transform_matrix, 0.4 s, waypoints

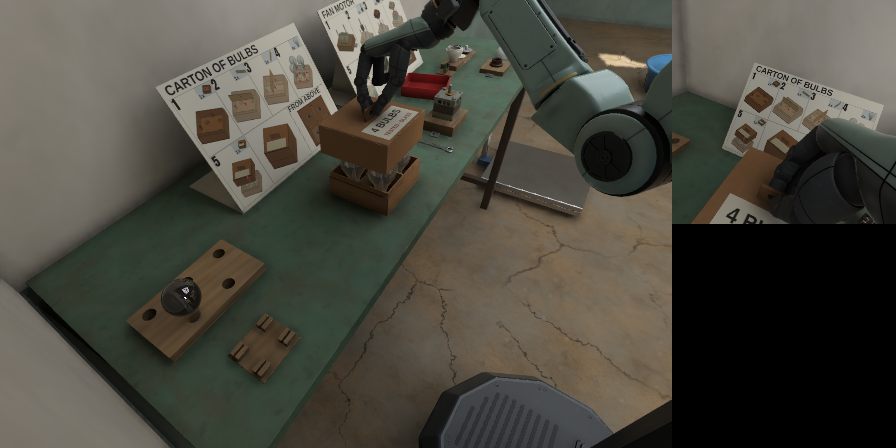R 597 -139 213, 5 36 -93, 100 4 7, 0, tips 20 48 148, 30 66 149, 8 65 149, -13 51 68. Camera 246 413 546, 46 -54 -71, -80 -60 -6
matrix: -0.065 0.997 0.049 0.597 0.933 0.044 0.358 -0.139 0.355 0.069 -0.932 0.213; gripper: 0.000; thumb: 0.020 0.048 0.148; index: 0.030 0.066 0.149; middle: 0.008 0.065 0.149; ring: -0.013 0.051 0.068

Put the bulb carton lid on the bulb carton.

matrix: -0.070 0.996 0.051 0.599 0.937 0.048 0.347 -0.155 0.343 0.072 -0.936 0.165; thumb: 0.022 0.069 0.139; index: 0.029 0.056 0.145; middle: 0.007 0.055 0.144
